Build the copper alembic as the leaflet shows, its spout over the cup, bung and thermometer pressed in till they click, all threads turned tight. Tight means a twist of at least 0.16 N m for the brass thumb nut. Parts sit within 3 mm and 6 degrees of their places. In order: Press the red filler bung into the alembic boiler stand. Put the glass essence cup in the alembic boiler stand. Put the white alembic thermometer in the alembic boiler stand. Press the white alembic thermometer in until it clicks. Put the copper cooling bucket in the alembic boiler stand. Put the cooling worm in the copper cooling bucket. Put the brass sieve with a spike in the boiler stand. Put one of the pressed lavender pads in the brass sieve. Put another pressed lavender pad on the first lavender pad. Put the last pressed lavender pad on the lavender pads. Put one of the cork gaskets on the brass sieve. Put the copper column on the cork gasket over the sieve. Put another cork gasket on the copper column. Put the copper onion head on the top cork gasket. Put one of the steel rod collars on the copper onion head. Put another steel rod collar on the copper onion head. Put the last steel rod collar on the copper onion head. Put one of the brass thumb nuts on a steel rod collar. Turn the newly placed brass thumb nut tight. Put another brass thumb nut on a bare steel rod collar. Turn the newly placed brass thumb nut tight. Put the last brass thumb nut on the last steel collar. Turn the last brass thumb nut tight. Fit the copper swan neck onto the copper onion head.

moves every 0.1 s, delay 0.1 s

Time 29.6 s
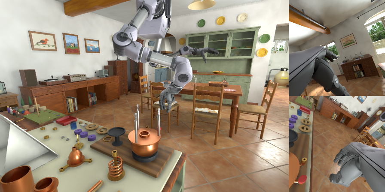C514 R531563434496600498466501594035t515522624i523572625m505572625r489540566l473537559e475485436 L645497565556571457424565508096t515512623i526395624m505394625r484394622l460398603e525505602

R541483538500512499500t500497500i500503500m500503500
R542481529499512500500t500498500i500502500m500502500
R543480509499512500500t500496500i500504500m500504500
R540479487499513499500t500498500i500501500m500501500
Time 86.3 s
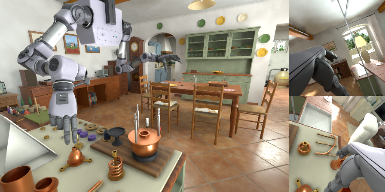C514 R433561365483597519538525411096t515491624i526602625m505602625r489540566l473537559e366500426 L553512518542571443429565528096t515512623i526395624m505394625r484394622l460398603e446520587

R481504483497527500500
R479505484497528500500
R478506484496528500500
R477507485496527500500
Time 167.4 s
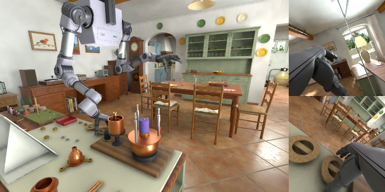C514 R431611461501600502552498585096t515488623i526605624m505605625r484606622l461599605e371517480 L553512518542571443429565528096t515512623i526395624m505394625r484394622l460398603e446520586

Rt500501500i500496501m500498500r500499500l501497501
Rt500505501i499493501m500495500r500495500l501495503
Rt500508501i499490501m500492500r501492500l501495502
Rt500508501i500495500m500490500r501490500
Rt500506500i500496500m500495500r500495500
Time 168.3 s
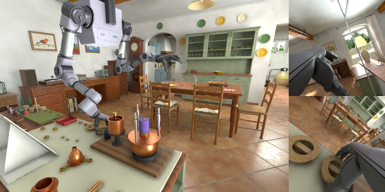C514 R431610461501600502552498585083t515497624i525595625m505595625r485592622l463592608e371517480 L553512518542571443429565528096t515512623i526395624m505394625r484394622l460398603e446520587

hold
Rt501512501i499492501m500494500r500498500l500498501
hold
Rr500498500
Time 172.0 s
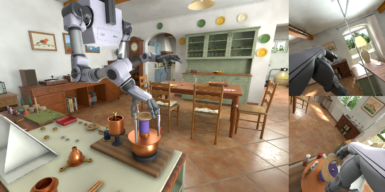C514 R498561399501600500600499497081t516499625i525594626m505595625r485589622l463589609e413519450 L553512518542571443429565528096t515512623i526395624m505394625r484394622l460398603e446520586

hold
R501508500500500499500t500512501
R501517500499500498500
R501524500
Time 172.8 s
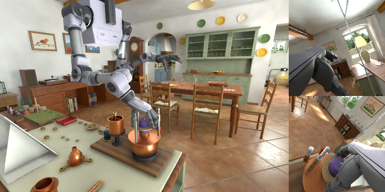C514 R499576398503600499600496497080t515499625i525594626m505595625r485589622l463589609e413520451 L552512518542571443429565528096t515512623i526395624m505394625r484394622l460398603e446520586

R501522502
R501517502
R501511502t500509501i500495500m500497500
R501507502t500503500i500499500m500499500
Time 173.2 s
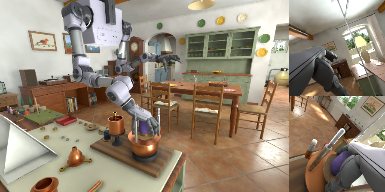C514 R499582398504600499600496497080t516499625i525593626m505595625r485589622l463589609e415520451 L553512518542571443429565528096t515512623i526395624m505394625r484394622l460398603e446520586

Rt499500500i500501500m500501500
Rt500499500i500502500r500501500l500501500
Rt500498500i500502500m500503500r500502500
Ri500502500m500503500l500502499
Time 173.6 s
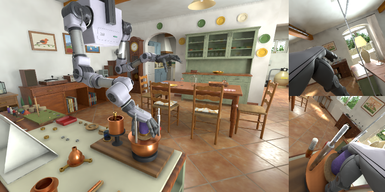C514 R499583398504600499600496497082t515498624i525595625m505594626r485590622l463589609e415520451 L553512518542571443429565528096t515512623i526395624m505394625r484394622l460398603e446520586

Rt500496500i500503500m500506500r500504500l499503499
Rt500492499i501506500m500510499r499509500l498508497
Rt500491498m500512499r499512500l498510496
Rt500492498i500504500m500511499l498508496
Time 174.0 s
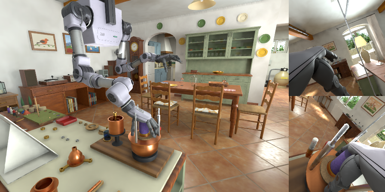C514 R498583398503600499600496497095t515491624i526602625m505601626r485599622l462596606e415520451 L552512518542571443429565528096t515512623i526395624m505394625r484394622l460398603e446520587

Rm500508498r500505500l499505498
Rt500497499m500507498
Rt500500499
Rt500501499
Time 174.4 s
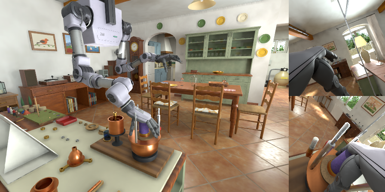C514 R498584398503600499600497496096t515487622i526602626m505605626r484604622l461600604e415520451 L552512518542571443429565528096t515512623i526395624m505394625r484394622l460398603e446520587

Rt500502500i500502499
Rt500502502m500504498
Rt500503502i500503499m500503498
R503498502
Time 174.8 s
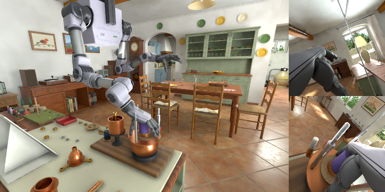C514 R498584398503600499600497496096t515489623i525600626m505605625r484604622l461600604e415520451 L552512518542571443429565528096t515512623i526395624m505394625r484394622l460398603e446520587

R503489502i501505498
R503479502
R503471502i500502499
R502468502i500502499m500503499
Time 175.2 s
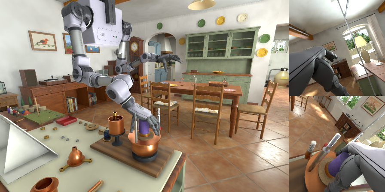C514 R498578398503600499600497496096t515490624i526602626m505605625r484604622l461600604e414520451 L553512518542571443429565528096t515512623i526395624m505394625r484394622l460398603e446520587

R502465503t500499500m500502500
R502464503i500503499
R502463502
R501462501
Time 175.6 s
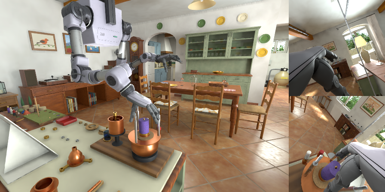C514 R499563399503600499600497496096t515489624i525600626m505605625r484604622l461600604e412520451 L553512518542571443429565528096t515512623i526395624m505394625r484394622l460398603e446520587

R497460498500500500500m500501500
R490459492500501500500
R477467480500504500500m500498500
R465478470501507500500t500501500i500502499m500497500r500499500
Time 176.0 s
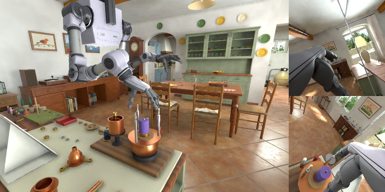C514 R494547395503600498600497494096t515489624i525601626m505606625r484604622l461600604e407518444 L553512518542571443429565528096t515512623i526395624m505394625r484394622l460398603e446520587

R458488465501509501500t500503501m500498501l500499500
R457493464501510501500t500509502i500498500m500496501r500498500l500498501
R456498463500512500500t500501500i500502499m500497500l500500501
R455502462500513500500t500504501m500499500r500498500l500499501
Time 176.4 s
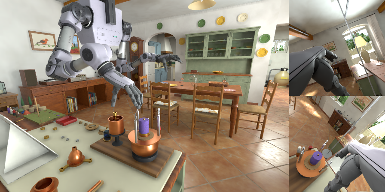C514 R477543380502600499598497479088t515496625i525596627m505602625r484602622l461600604e385510429 L553512518542571443429565528096t515512623i526395624m505394625r484394622l460398603e447520587

R456506463500514500500t500498499i501507498m500499500r500499500l500502499
R457509464500514500500t500501500i500503498m500497500r500497500l500499500
R457513464501514500500i500502499m500497500l500498501
R458517465501514501500t500501500i500501499m500497500r500497500l501496502
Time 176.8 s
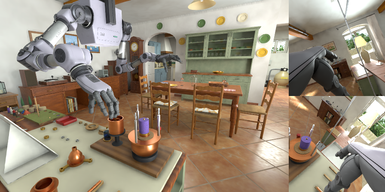C514 R458547365502600499592498460088t515495625i525596627m505599625r485599622l461597606e367495419 L553512518542571443429565528096t515512623i526395624m505394625r484394622l460398603e447520587

R459520465500515501500i500503498
R459523466500514501500t500502500i500504498m500498500r500498500
R461526468500513500500t499500500i501507498m500500499
R462530469500513500500t500504501i501506499m500499500
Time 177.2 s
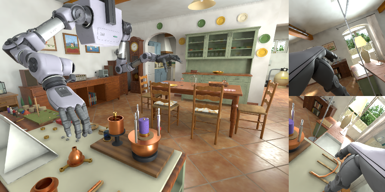C514 R441556351501600500582499443085t515497625i525595627m505597625r485597622l462596606e361489417 L553512518542571443429565528096t515512623i526395624m505394625r484394622l460398603e446520587

R465533471500512501500t500500499i501507498
R467536472500511501500i500501499
R472540476499510500500t500499499i500498499
R477542481499508500500i500496500
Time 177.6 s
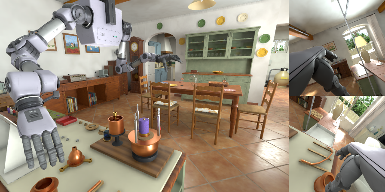C514 R427571340501600500571499430086t515497624i525599626m505597625r485597622l462596606e366494419 L553512518542571443429565528096t515512623i526395624m505394625r484394622l460398603e446520586

R488537490i500497500
R496528496500502501500
R500515500
R501506501
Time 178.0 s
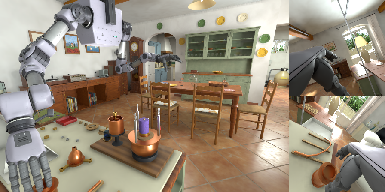C514 R424583337501600500568500427084t515497624i525596626m505597625r485597622l462596606e374500420 L553512518542571443429565528096t515512623i526395624m505394625r484394622l460398603e446520586

hold
hold
R501508500
R501516501499499500500
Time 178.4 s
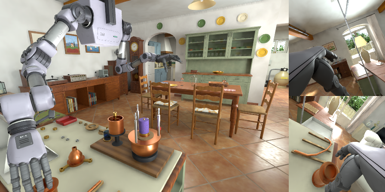C514 R424584337500600500568500427084t515497624i525596626m505597625r485597622l462596606e376501420 L553512518542571443429565528096t515512623i526395624m505394625r484394622l460398603e446520586

R501521501
R500521500
R500521499
R501519500
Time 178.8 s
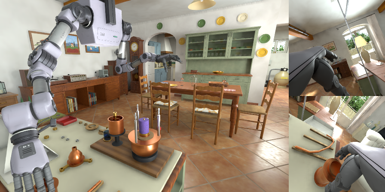C514 R424593337501600499569499427084t515497624i525596626m505597625r485597622l462596606e384503420 L553512518542571443429565528096t515512623i526395624m505394625r484394622l460398603e446520586

R500518501
R500514500
R500509499
hold
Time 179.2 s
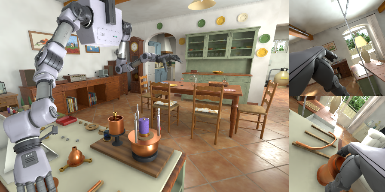C514 R424599337501600499569499427084t515497624i525596626m505597625r485597622l462596606e392503418 L553512518542571443429565528096t515512623i526395624m505394625r484394622l460398603e446520586

hold
Rt500504501m500498500r500499500l500499501
Rt500507501i500496500m500495500r500495500l501496502
Rt500510500i499492500m500492500r501492500l501493503
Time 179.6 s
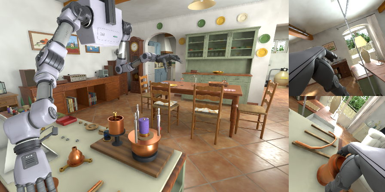C514 R424599337500600499569499427079t515500625i525595626m505595625r485595622l462594607e392503418 L553512518542571443429565528096t515512623i526395624m505394625r484394622l460398603e446520586

Rt500510500i499490500m500490500r501490500l502492502
Rt500509500i499490500m500489500r501490500l502491501
Rt500510500i499490500m500489500r501489500l502492500
Rt500497500i499489500m500489500r501489500l502492499
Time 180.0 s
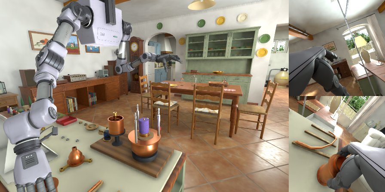C514 R424599337500600499569499427056t515511625i524582626m505582625r486582622l465582610e392503418 L553512518542571443429565528096t515512623i526395624m505394625r484394622l460398603e446520587

Rt500506500i500498500m500500499r500497500l500498499
Rt502526496i499491499m500497499
Rt504547487i499484497m500494498
Rt504545485i498477495m500488497
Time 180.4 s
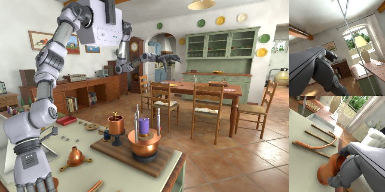C514 R424599337500600499569499427051t515516624i524582626m505582625r486579622l465579609e392503418 L553512518542571443429565528096t515512623i526395624m505394625r484394622l460398603e446520587

Rt504545483i498470493m500481496r500499500l500499500
Rm500480495r500496500l501496500
Rt505543484r501494500l501494500
Rt506540486i498473494m500481496
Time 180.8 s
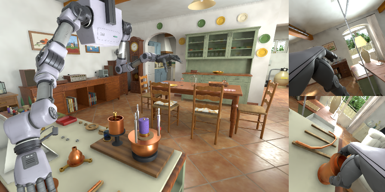C514 R424599337500600499569499427049t513517624i524581625m505582625r487576622l466576609e392503418 L553512518542571443429565528096t515512623i526395624m505394625r484394622l460398603e446520587

R500497500t506536489i498476496m500483497
R499488499t505534490i498478496
R500475500t504533491m500484496
R501461504500499500500t504531492i498479497m500485497
